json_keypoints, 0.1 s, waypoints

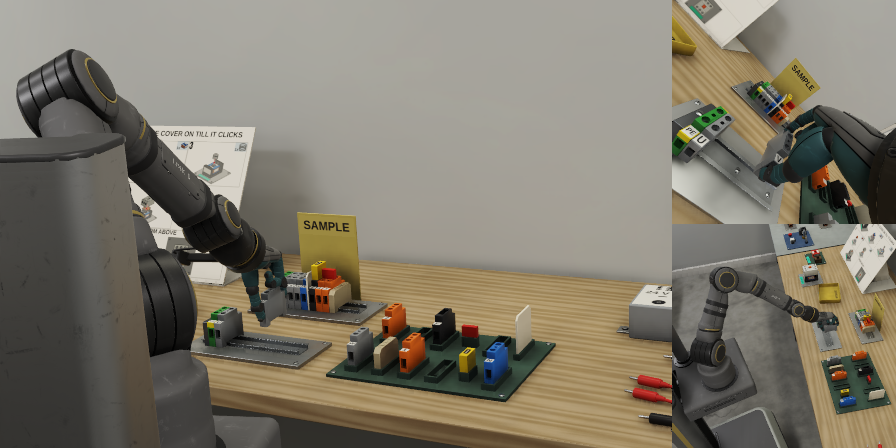R 583 36 74, 24 -5 -97, 94 -25 24, 36, tips 12 6 105, 13 72 105, 6 38 53. Base. Camera -842 -444 555, 94 25 -24, 24 -97 -7
{"arm": {"points": [555.0, 42.2, 190.7, 557.2, 42.8, 67.5, 609.8, 28.6, 81.1], "thumb": [12.5, 6.2, 104.7], "index": [12.6, 72.5, 105.4], "middle": [5.5, 37.5, 52.5]}, "base": [0.0, 0.0, 0.000]}

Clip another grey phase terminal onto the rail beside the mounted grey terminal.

{"arm": {"points": [553.8, 96.8, 169.1, 563.0, 95.6, 47.6, 602.0, 85.2, 57.8], "thumb": [13.6, 27.2, 102.7], "index": [13.9, 54.7, 103.8], "middle": [5.5, 37.5, 52.4]}, "base": [0.0, 0.1, 0.000]}
